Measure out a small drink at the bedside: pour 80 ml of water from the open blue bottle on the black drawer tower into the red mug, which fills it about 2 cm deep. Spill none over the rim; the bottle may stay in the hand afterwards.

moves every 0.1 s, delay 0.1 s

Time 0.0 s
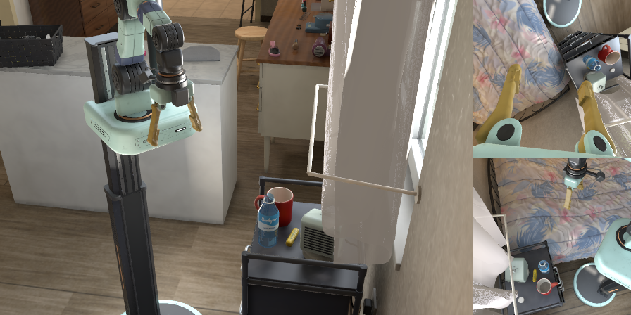C532 R465645511500600500581500559100e439581555

hold
R501508500498500499500
R503521499494500496500
R506535498490499494500
R509544498487498492500
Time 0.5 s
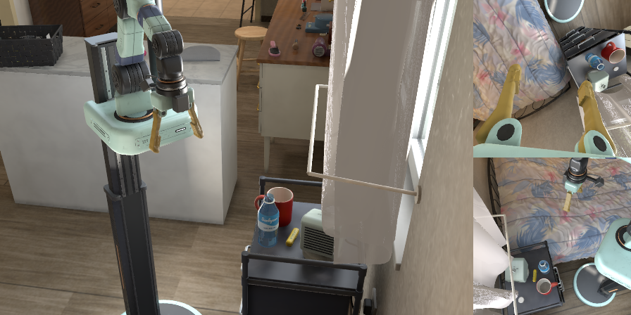C532 R466654511505600492581501559100e438580557

R513549498486497491500
R516550498486496491500
R518549499486495490500
R521547500486494489500
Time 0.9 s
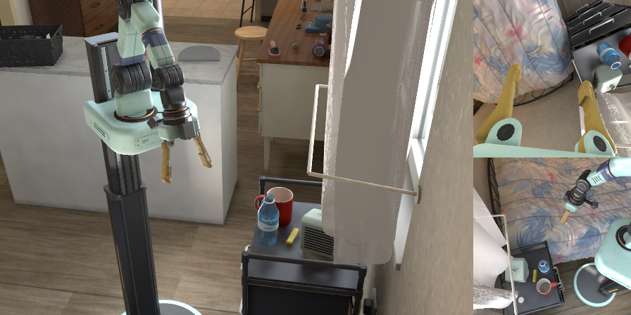C532 R473675510519594473578503563100e442582554

R523546501487494489500
R526545504487493489500
R529544508488492488500
R529542510489491488500
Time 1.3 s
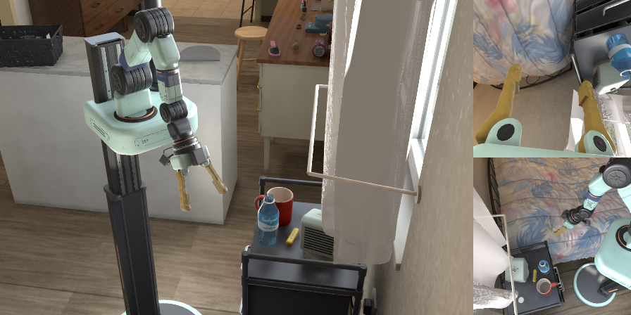C532 R482693511534585460572504569100e453590544

R530540513489490488500
R530539517490489488500
R528536523491488487500
R525533528492487487500
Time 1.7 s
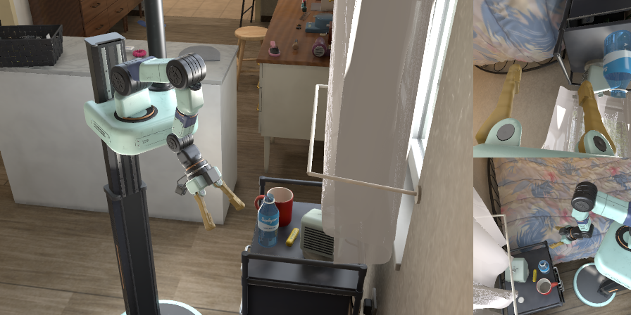C532 R494710517554571454562503578100e470615537

R521530534493487488500
R517526538495486488500
R511522542496485488500
R505518545496485489500
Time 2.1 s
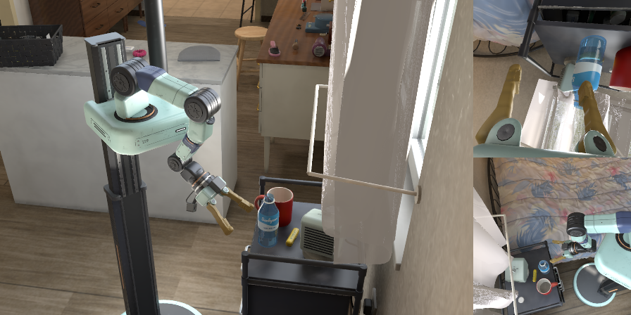C532 R503723534576553462544502590100e478646547

R500512542497486490500
R498507534499488492500
R497503522500492495500
hold
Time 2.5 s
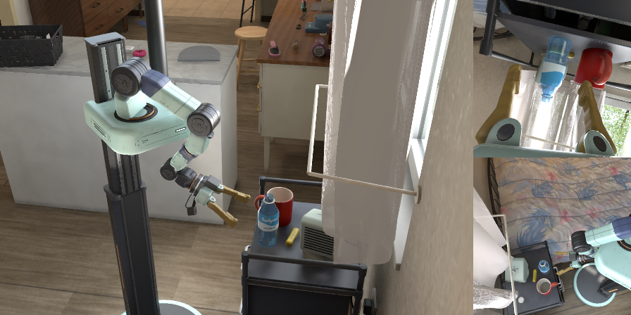C532 R503726547586543473530500595100e478657555

R500501502
hold
R500500500500500500475
R508502497500499499500
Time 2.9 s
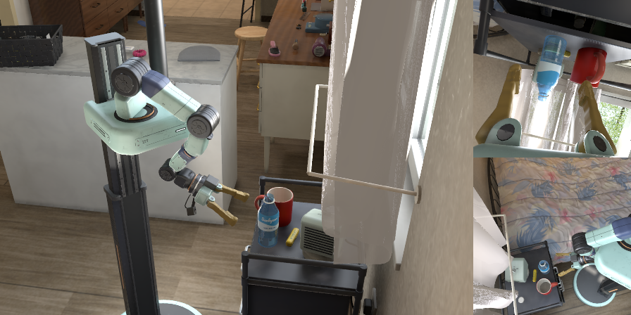C532 R503726549587542474529500596100e477658556

R521504492499497497500
R531506487499495496500
R536508486499495496500
R534508489499496497500
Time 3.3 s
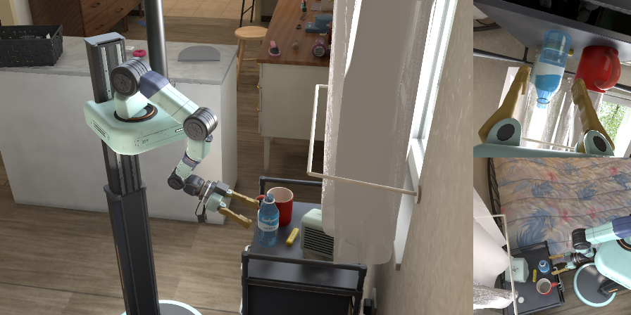C532 R513728545590537478524500597075e476658552

R527506493500497498500
R519505496
R513504498500499500500
R507502499
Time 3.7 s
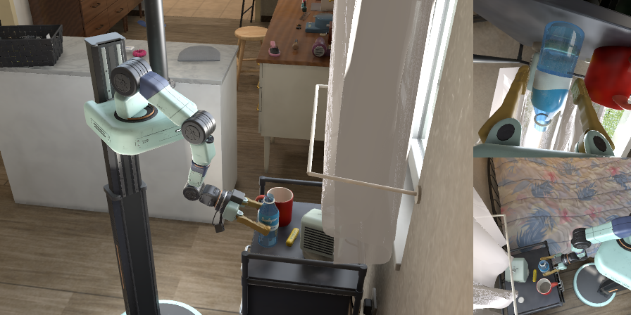C532 R524731542592534481521500598075e474660551

hold
R501500500
R500500500
R500500500500500500470
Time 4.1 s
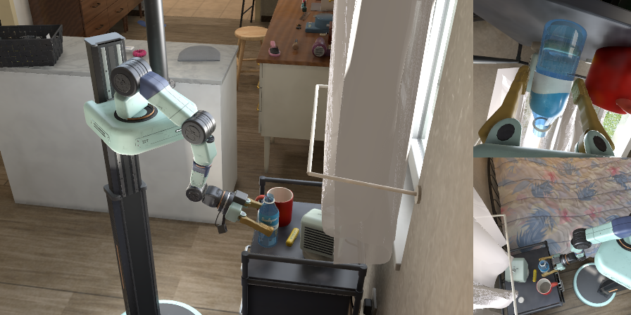C532 R525731542592534481520500598075e474660551

hold
hold
hold
hold
hold
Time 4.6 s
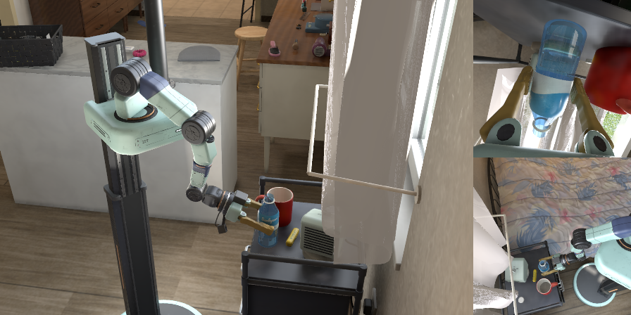C532 R525731542592534481520500598053e474660551

hold
R499495500499500501500
R499486500497499502500
R500482500494498503500
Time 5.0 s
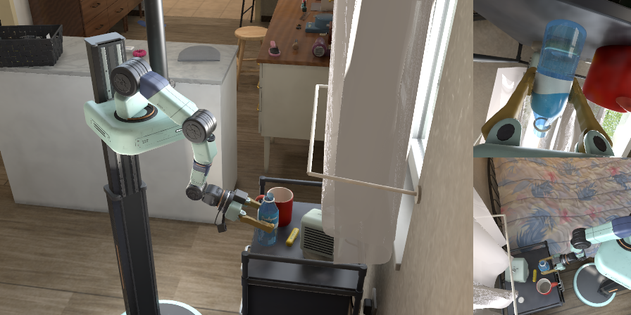C532 R525730542592535481520501598051e475659551

R500482500490498505500
R500486501488497507500
R500490502486496509500
R500494501486496509500
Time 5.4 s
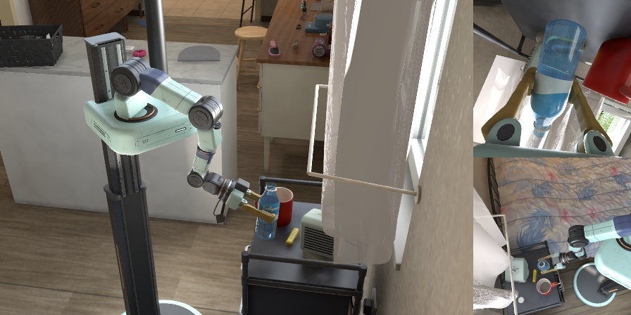C532 R525723542588542478514521597051e480648552

R500498502486496509500
R500499502485496509500
R500499502485497509500
R500500502486497509500
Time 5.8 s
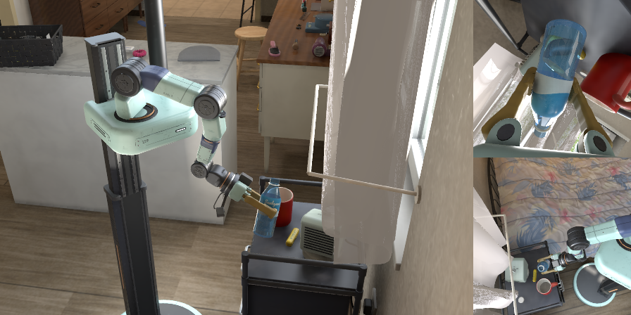C532 R525722543584548474505540591051e482644555

R500500503486496510500
R499499502485496510500
R499499502485496509500
R500499502486496509500
